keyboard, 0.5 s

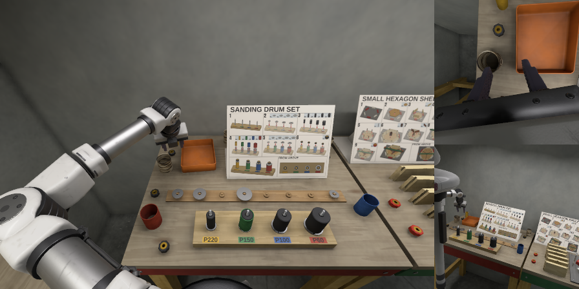R -171 492 552, -11 92 37, 95 0 30, 53. Base. Head 0 41. Camera 634, 0 66 75, 100 0 0

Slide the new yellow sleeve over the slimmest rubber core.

> a5 w25 q2
